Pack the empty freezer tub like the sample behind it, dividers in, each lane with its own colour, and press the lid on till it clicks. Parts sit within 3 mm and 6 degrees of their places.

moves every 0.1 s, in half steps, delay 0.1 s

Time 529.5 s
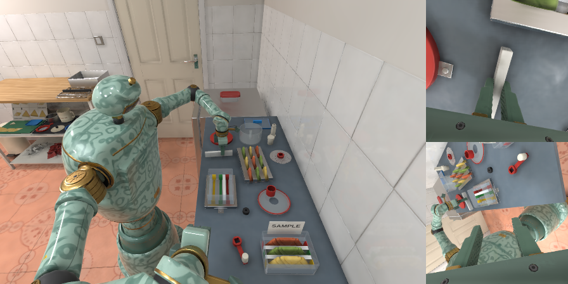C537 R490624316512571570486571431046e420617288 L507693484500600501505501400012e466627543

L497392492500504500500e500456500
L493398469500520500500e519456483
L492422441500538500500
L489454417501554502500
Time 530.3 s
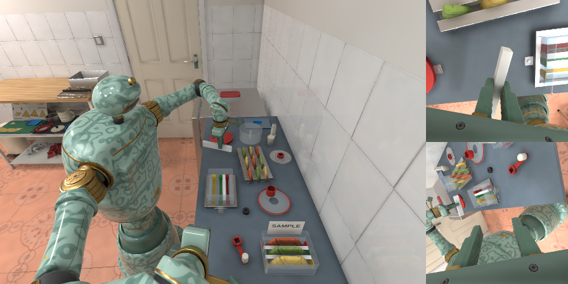C537 R490624316512571570486571431046e420617288 L504668462501600501458501409012e480615530

L486502395498564501500
L487506392498566501500
L486508390498566501500
L488510394497566499500
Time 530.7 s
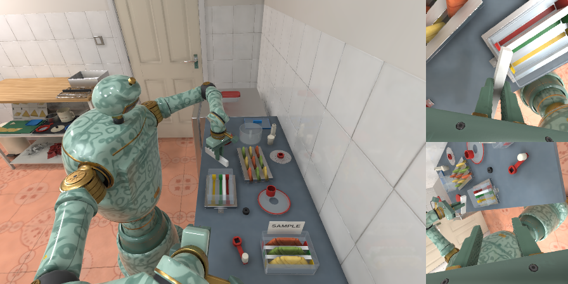C537 R490624316512571570486571431046e420617288 L501668439500600501421500439012e491612511

L488514400497564499500
L488516407497562499500
L489514417500556500500
L492510437500542500500
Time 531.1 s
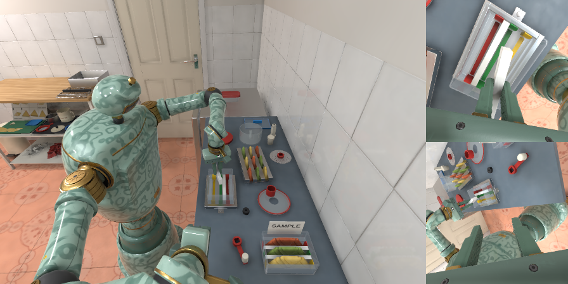C537 R490624316512571570486571431046e420617288 L498671418500600500402500481012e497612491

L497508461497526499500
L498504482497512499500
hold
hold
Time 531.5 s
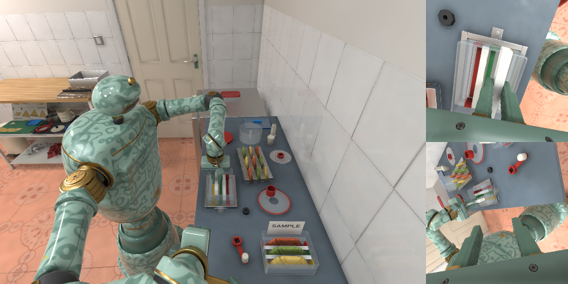C537 R490624316512571570486571431046e420617288 L497673409500600500400500503012e497612482

hold
L500500511
L500500519501500502500
L500502519
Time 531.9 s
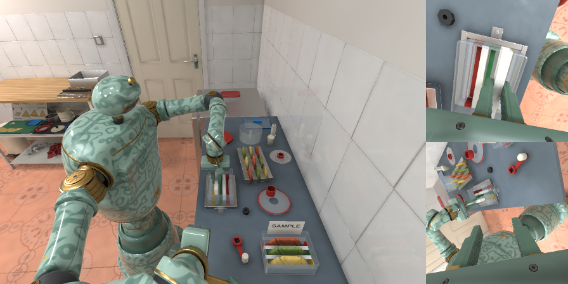C537 R490624316512571570486571431046e420617288 L497673410500600500400500503012e497612482

L499504515
L499506509502500499500
L499510503
L498516501
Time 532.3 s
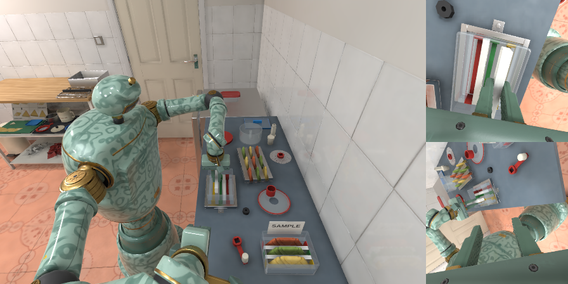C537 R490624316512571570486571431046e420617288 L497674412500600501400500503012e497612485

L498522501
L500532500
L500540500
L500542500
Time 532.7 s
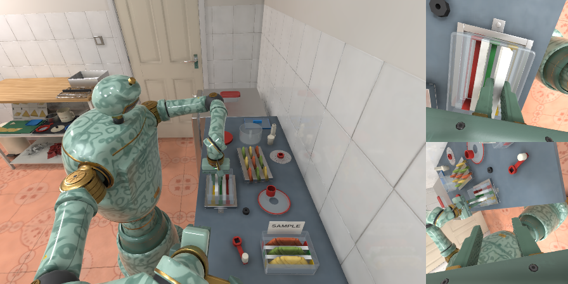C537 R490624316512571570486571431046e420617288 L497680412500600501400500503012e498615484

L500540500
L498542501
L498542501
L501534502
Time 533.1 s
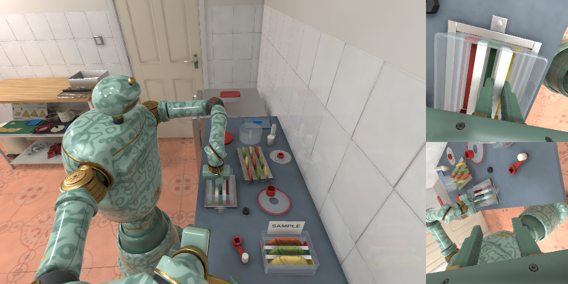C537 R490624316512571570486571431046e420617288 L497689412500600501400500503012e498620484

L501524502
L498514501
L498506501
hold
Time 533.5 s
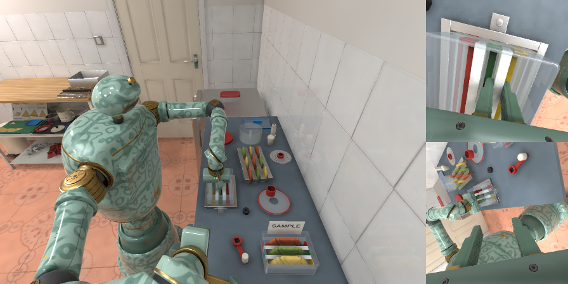C537 R489623316512571570486571431046e420616288 L497693412500600501400500503012e498623484

hold
L499502503500500500510
L501500502
hold
hold
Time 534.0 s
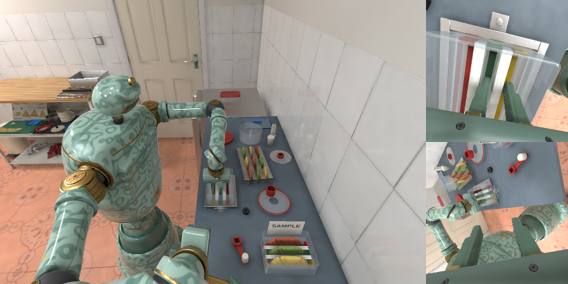C537 R490624316512571570486571431046e420617288 L498693412500600501400500504022e498623484

hold
hold
hold
L498476501
L498452501
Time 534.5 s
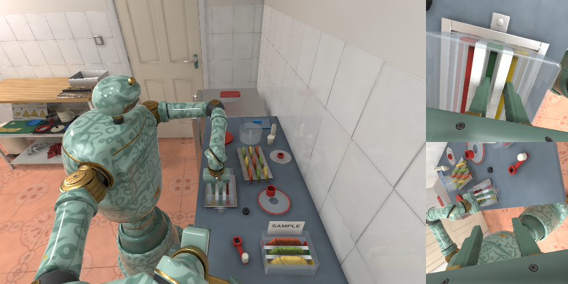C537 R490624316512571570486571431046e420617288 L498693412500600501400500503022e498623484

L499418503
L505398507500500500503
L530406532500498500500
L558432560500496500500
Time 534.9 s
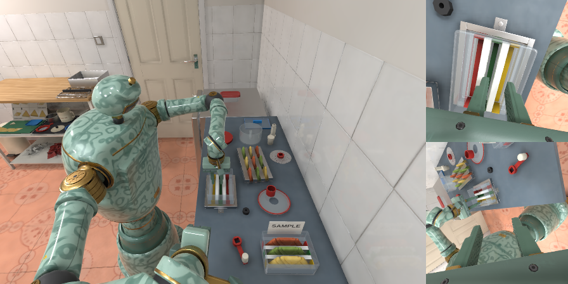C537 R490624316512571570486571431046e420617288 L499675413500600500400500503025e497614485

L580466582500496500500
L590492591500494500500
L592506592500494500500
L592508592500494500500
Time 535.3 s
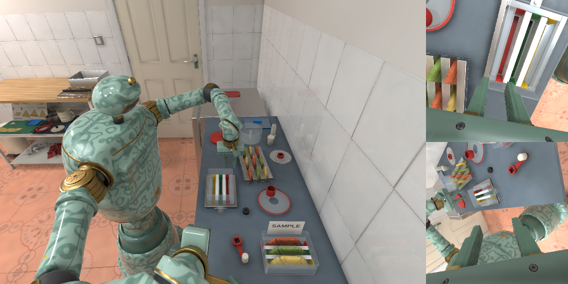C537 R490624316512571570486571431046e420617288 L516669431500600500400500499025e494608499

L593506594500494500500
L592506592499494498500
L589506587501494497500
L579506578
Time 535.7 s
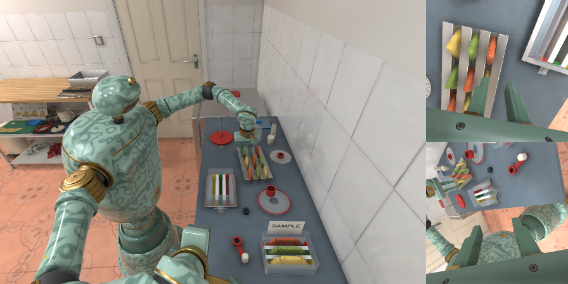C537 R490624316512571570486571431046e420617288 L536671450500600499400500495025e492610508

L559504558502496499500
L536504536
L516502515
hold
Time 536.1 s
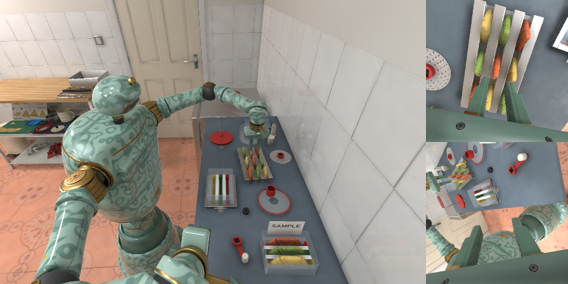C537 R490624316512571570486571431046e420617288 L547672461500600500400500493025e492611509

L500500500
L500500500499500498500
hold
hold
L497514503
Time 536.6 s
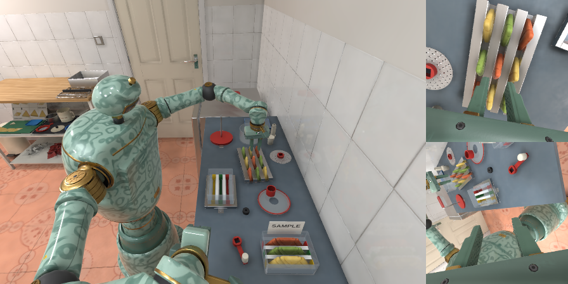C537 R490624316512571570486571431046e420617288 L547672461500600500400500493025e492611509

L494534506
L496554506501500502500
L499560503
L498554501
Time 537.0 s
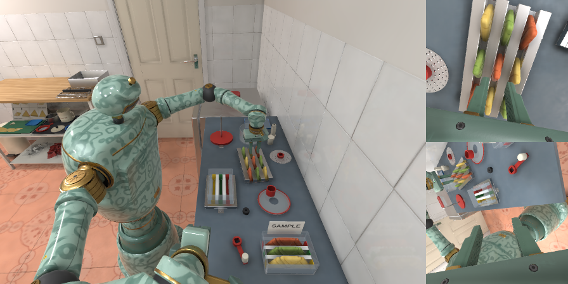C537 R490624316512571570486571431046e420617288 L546678462500600500400500493025e492614510

L498538501499498498485
L498518501
L500504500500500500500
hold
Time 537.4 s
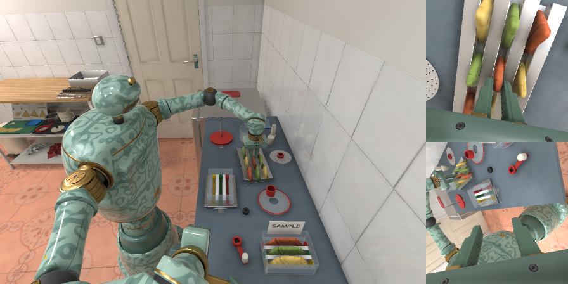C537 R490624316512571570486571431046e420617288 L546687462500600500400500492014e492619510

hold
hold
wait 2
L498498501
L498482501
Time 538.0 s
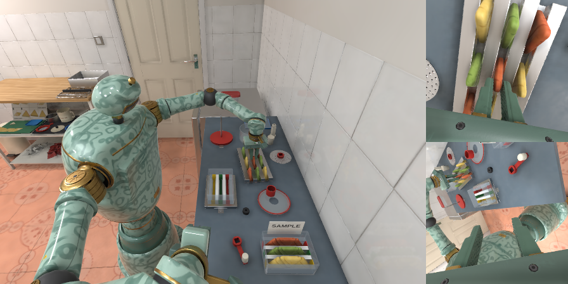C537 R490624316512571570486571431046e420617288 L546687462500600500400500493013e492619510

L501458502
L498424501
L492402496
L472404474500502500500
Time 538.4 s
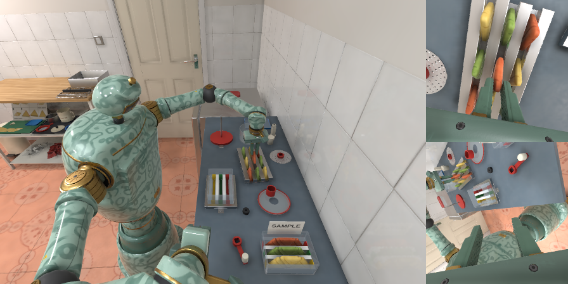C537 R490624316512571570486571431046e420617288 L546676462500600500400500493013e492614510

L446424449500506500500
L426460429500508500500
L413490416501506502500
L407506412501506502500
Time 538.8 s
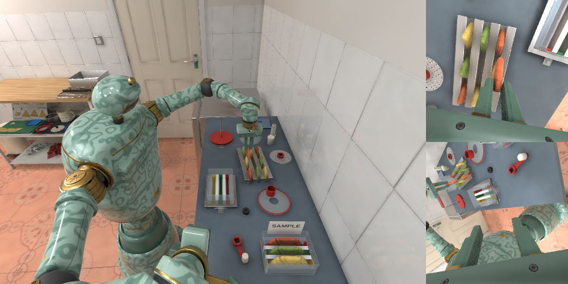C537 R490624316512571570486571431046e420617288 L535663451501600500400501496013e490606510

L409510411501508502500
L413508418498508501500
L423508428498506501500
L443506448498504501500
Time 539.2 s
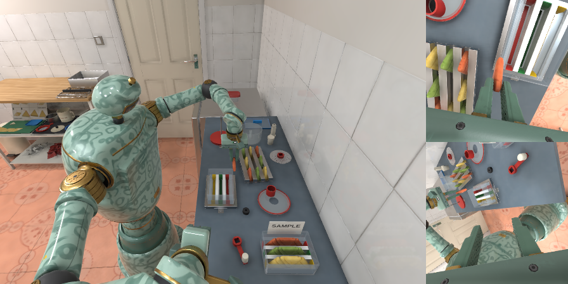C537 R490624316512571570486571431046e420617288 L516665433501600500400501501013e493606503

L464504466
L484502485
L494500496500502500500
hold
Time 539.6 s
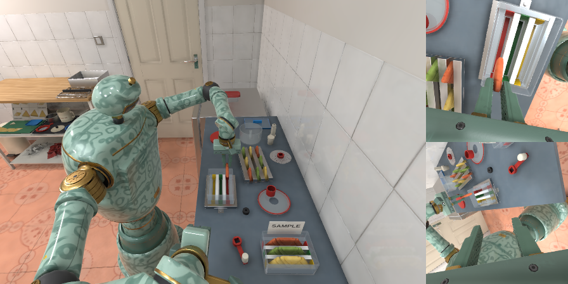C537 R490624316512571570486571431046e420617288 L510665427500600500400500503013e494606498

hold
L501512502499500503500
L501528504497500503500
L501546504
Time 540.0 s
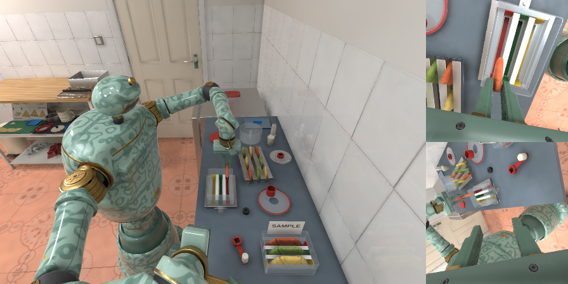C537 R490624316512571570486571431046e420617288 L510668427499600499400499504013e494608499

L501556502
L498558501
L498554501
L500548500
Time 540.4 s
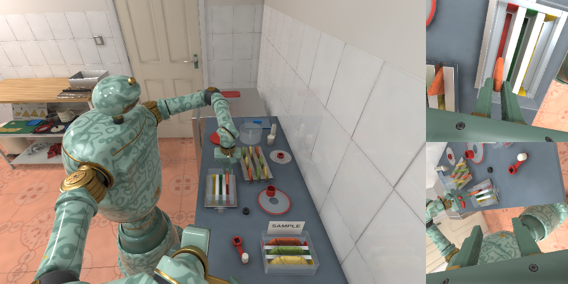C537 R490624316512571570486571431046e420617288 L510679427499600499400499504013e495613499

L500542500
L500528500
L498512501500500500510
L498504501500500500505
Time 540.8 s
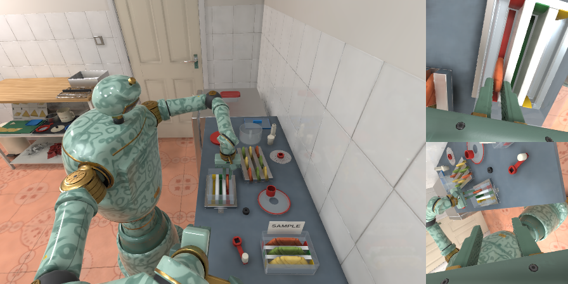C537 R490624316512571570486571431046e420617288 L510686427499600499400499504014e496618498

hold
hold
hold
hold
